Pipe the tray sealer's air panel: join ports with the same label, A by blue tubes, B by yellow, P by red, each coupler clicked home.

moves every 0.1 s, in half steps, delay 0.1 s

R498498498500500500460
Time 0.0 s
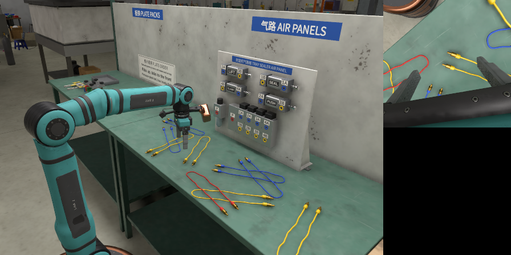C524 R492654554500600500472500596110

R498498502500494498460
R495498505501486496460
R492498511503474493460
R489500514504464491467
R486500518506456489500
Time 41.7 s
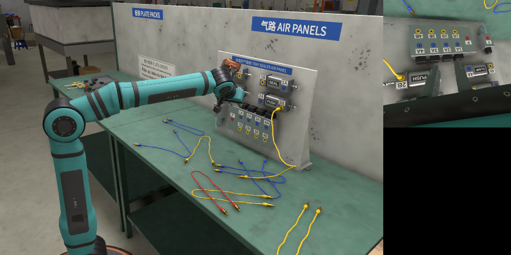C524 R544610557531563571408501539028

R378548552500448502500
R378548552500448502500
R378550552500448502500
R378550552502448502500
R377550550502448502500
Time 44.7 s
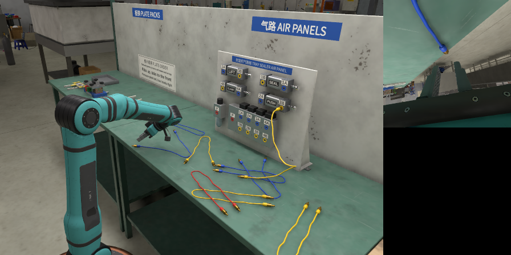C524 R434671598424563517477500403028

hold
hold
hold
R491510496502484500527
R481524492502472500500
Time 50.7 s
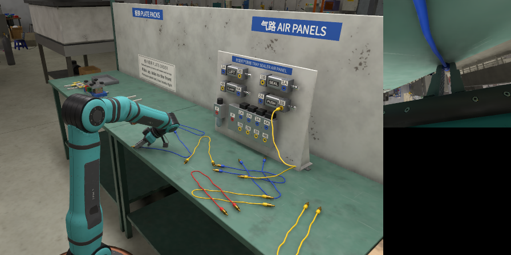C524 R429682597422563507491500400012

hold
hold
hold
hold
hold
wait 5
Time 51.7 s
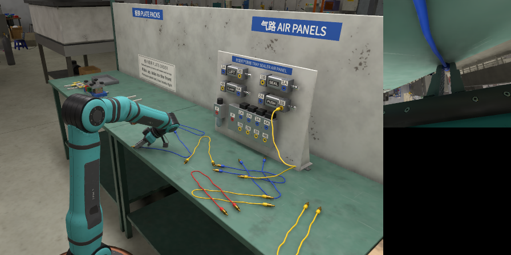C524 R429682597422563507491500400012

hold
hold
hold
hold
hold
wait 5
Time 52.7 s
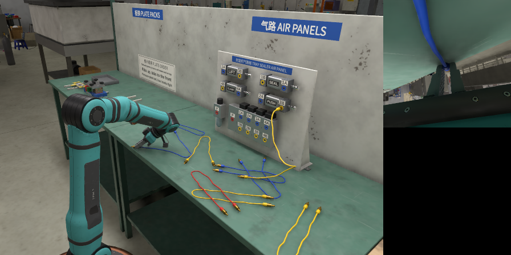C524 R429682597422563507491500400012

hold
hold
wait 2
R498482498
R500462500500502500500
R503436507500510500500
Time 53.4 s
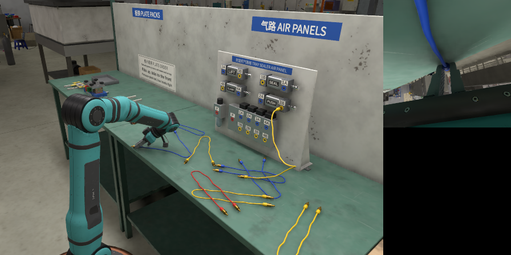C524 R429679598422563508490500400012

R510416514500520500500
R521412530500530500500
R534414545500540500500
R545426562500546500500
R554436571502550500500
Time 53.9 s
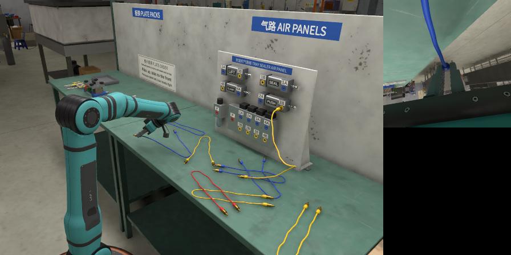C524 R434665604426563522471499404012

R558450578502550498500
R562462583502550498500
R565478586502550498500
R569492586500550500500
R569508586502552500500
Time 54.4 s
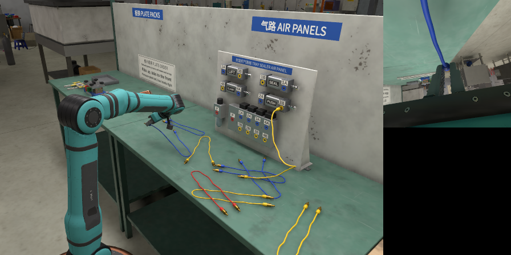C524 R446658621437563546441499420012

R569524584500552498500
R564538579500552498500
R561550575500550498500
R555564565502550498500
R549576554502550498500
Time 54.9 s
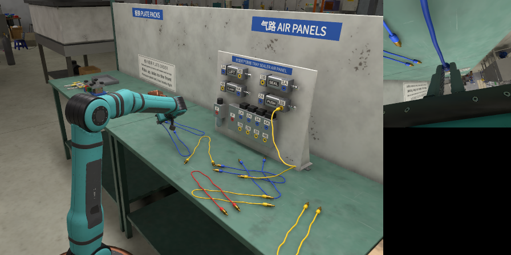C524 R459666637457563564417499445012

R536578535500544498500
R525572521500538498500
R513562509
R504546503500514498500
R500532500
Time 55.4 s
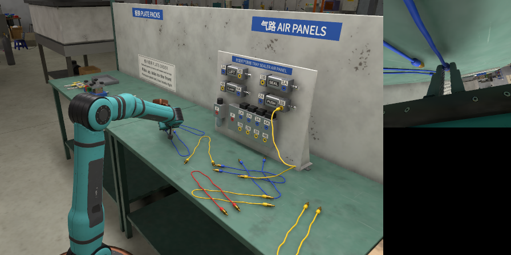C524 R464680643473563573406500466012

R500518498500502500516
R498508498
hold
R498498498
hold
hold
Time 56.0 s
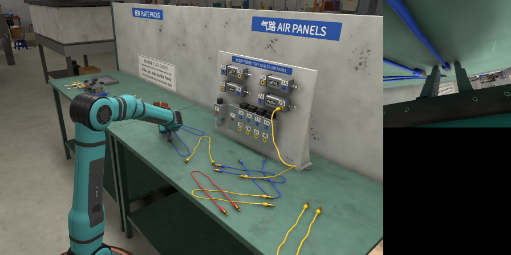C524 R464682643474563573406500466028

hold
hold
hold
R500496498
hold
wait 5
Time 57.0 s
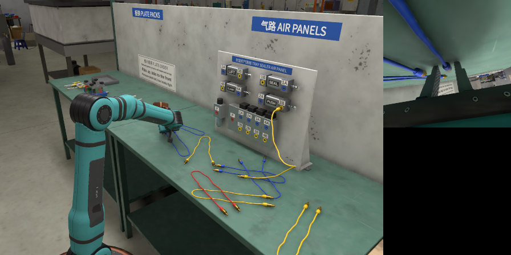C524 R465682643474563573406500466028

hold
hold
hold
hold
hold
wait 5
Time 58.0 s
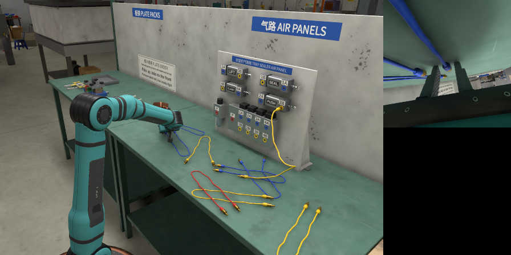C524 R465682643474563573406500466028

hold
hold
hold
hold
hold
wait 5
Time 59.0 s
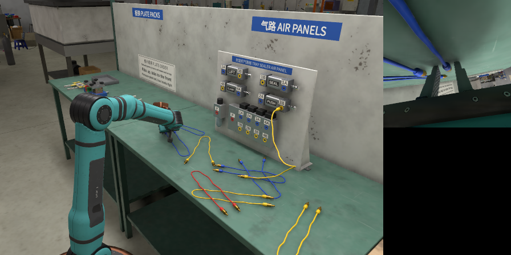C524 R465682643474563573406500466028

hold
hold
hold
hold
hold
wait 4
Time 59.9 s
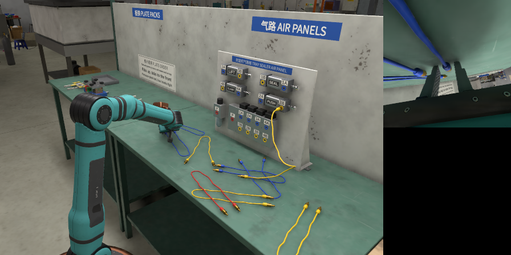C524 R465682643474563573406500466028

hold
hold
hold
hold
hold
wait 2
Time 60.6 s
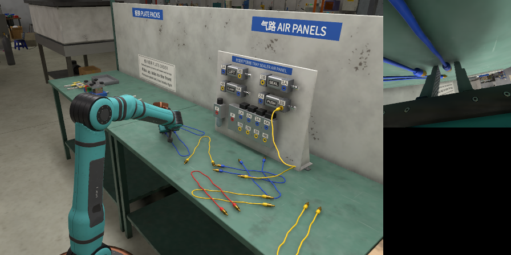C524 R465682643474563573406500466028

hold
hold
hold
hold
hold
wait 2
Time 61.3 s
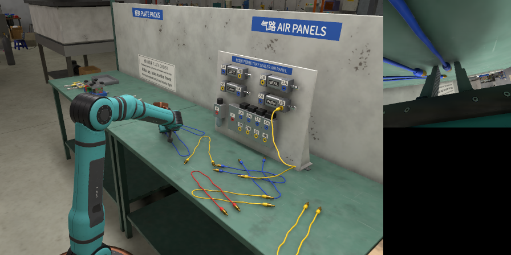C524 R465682643474563573406500466028

hold
hold
hold
hold
hold
hold
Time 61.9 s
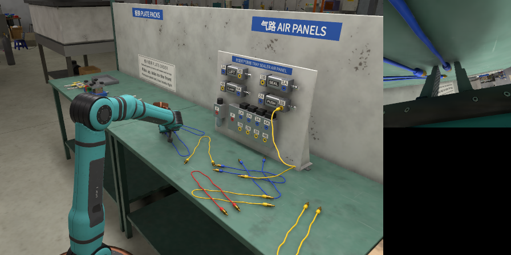C524 R465682643474563573406500466028

hold
hold
hold
hold
hold
hold
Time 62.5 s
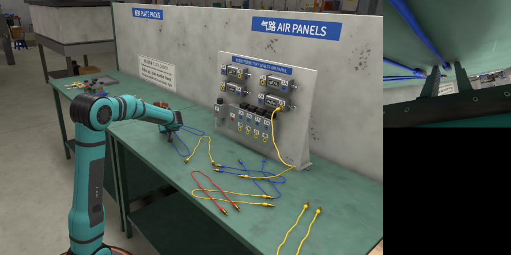C524 R465682643474563573406500466028

hold
hold
hold
hold
hold
hold
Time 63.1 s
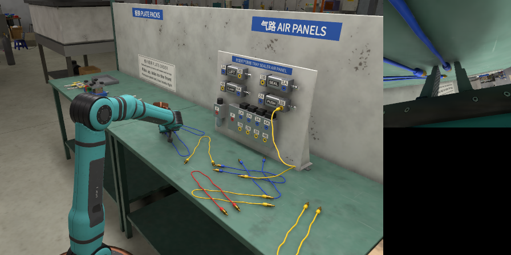C524 R465682643474563573406500466028

hold
hold
hold
hold
hold
hold
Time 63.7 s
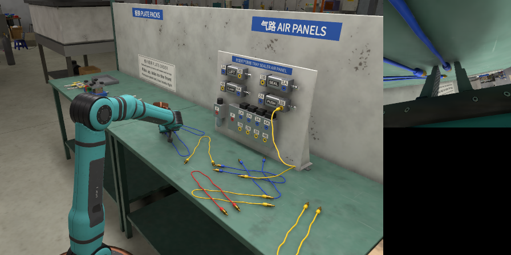C524 R465682643474563573406500466028

hold
hold
hold
hold
hold
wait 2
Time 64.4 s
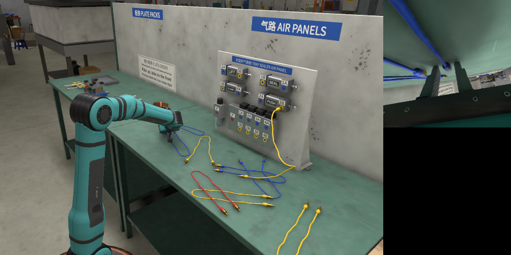C524 R465682643474563573406500466028

hold
hold
hold
hold
hold
hold
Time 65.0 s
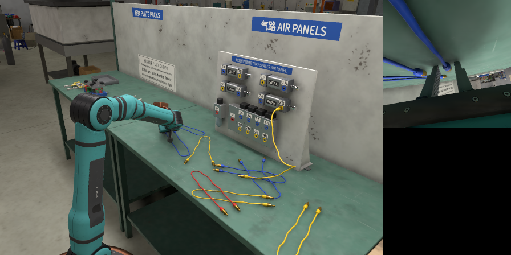C524 R465682643474563573406500466028

hold
hold
hold
hold
hold
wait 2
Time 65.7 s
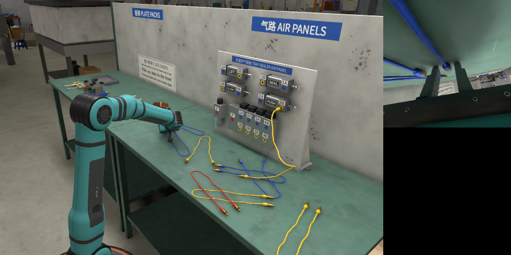C524 R465682643474563573406500466028

hold
hold
hold
hold
hold
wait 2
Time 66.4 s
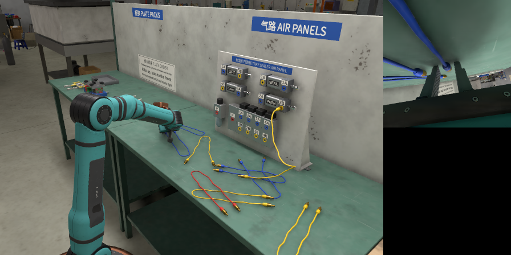C524 R465682643474563573406500466028

hold
hold
hold
hold
hold
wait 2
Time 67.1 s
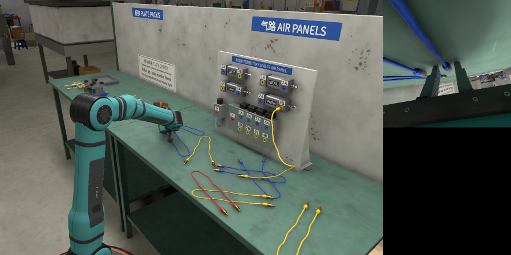C524 R465682643474563573406500466028

hold
hold
hold
hold
hold
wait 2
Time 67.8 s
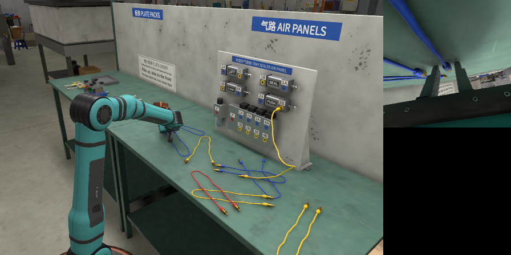C524 R465682643474563573406500466028

hold
hold
hold
hold
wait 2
R498472498
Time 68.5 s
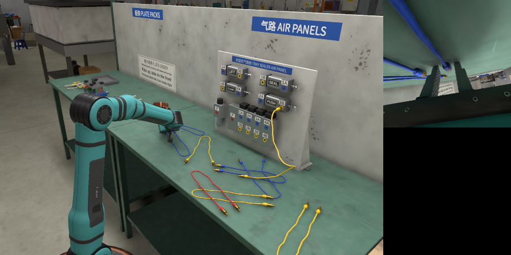C524 R465682643474563573406500466028

R499448494
R500416469
R501402439
R503404407500498500500
R504414383500496500500
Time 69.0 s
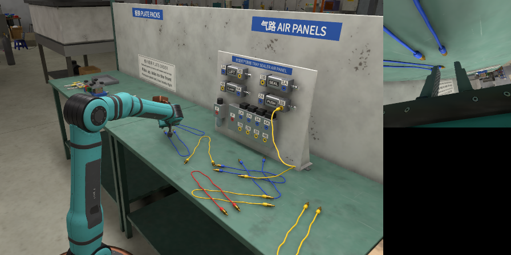C524 R465666633473563573406500466028

R505432367500494500500
R503444358500492500500
R503456354500490500500
R504462352500490500500
R504466350498490500500
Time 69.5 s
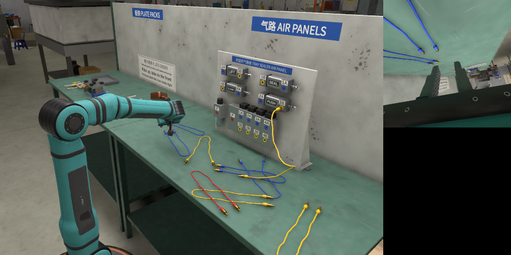C524 R466657608470563572408500461028

R504468348498490500500
R508468349498490500500
R514470350500488500500
R524472352500488500500
R536476354500488500500
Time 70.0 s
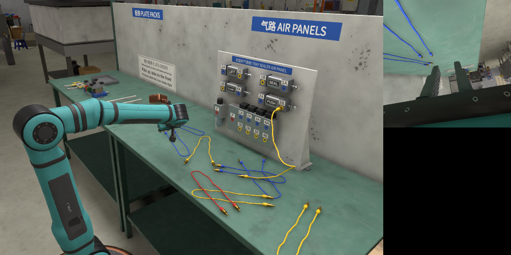C524 R469651578465563570411500454028

R553480361498490500500
R568484368498490500500
R584490378498490500500
R599494388498490500500
R612498403498490500500
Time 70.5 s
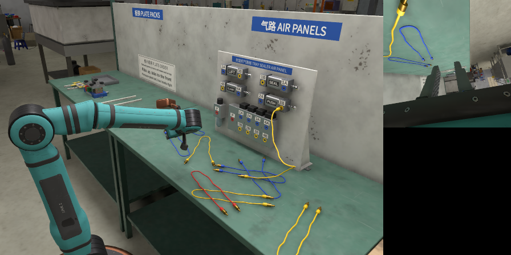C524 R485648551460563567415501448028

R624502418498490500500
R633508434500488502500
R641512445500488502500
R645514454500488500500
R646516461500490500500
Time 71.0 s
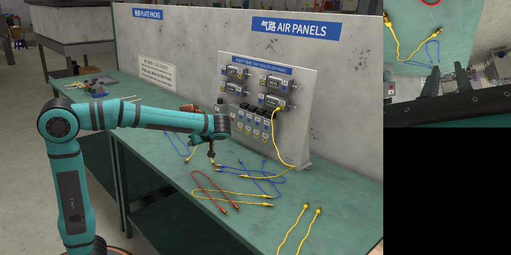C524 R509649539455563564418500442028

R645516464500490500500
R645518466500490500500
R644520468500490500500
R642522468500490500500
R640528468500490500500
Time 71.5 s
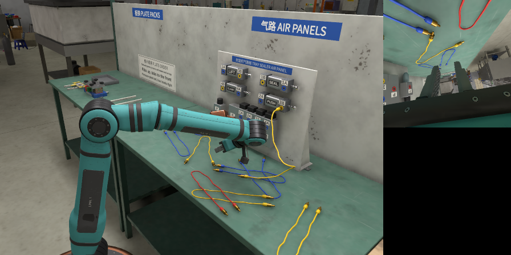C524 R541653532450562560423500436028

R639536467500490500500
R628556469500490500500
R613572475500492500500
R575578482500492498500
R536574491500494498500
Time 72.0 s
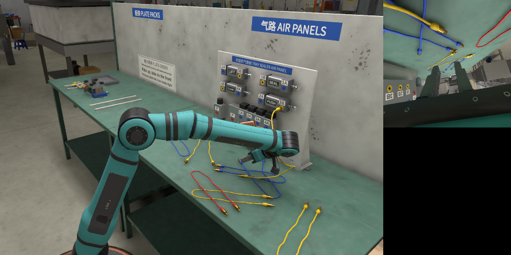C524 R563664527446562557427500432028

R509550498
hold
R496508501498498500500
R498502500
hold
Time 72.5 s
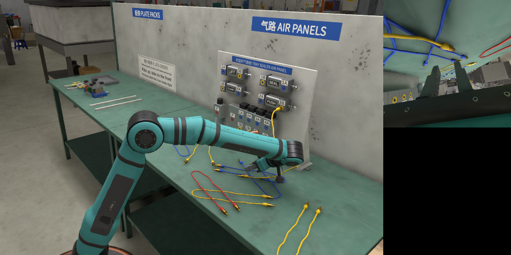C524 R564671527446563556428500430028

R498498500500500500500
hold
hold
hold
hold
hold
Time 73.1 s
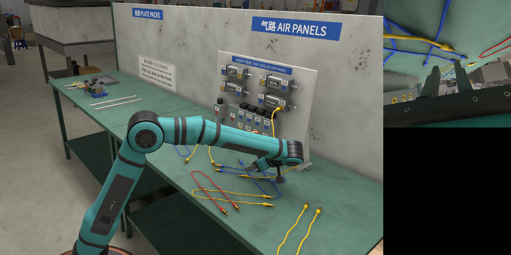C524 R564671527445563556428500430028

hold
hold
hold
hold
hold
hold
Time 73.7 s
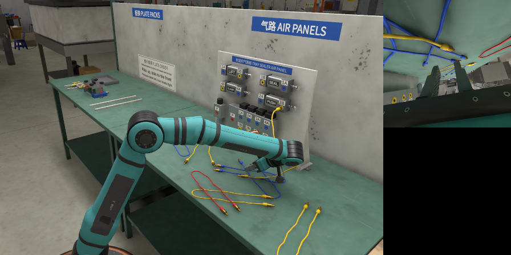C524 R564671527445563556428500430028

hold
hold
hold
hold
hold
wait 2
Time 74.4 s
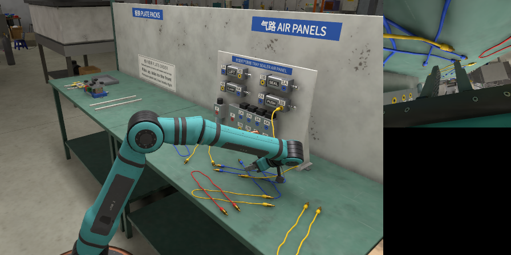C524 R564671527445563556428500430028

hold
hold
hold
hold
hold
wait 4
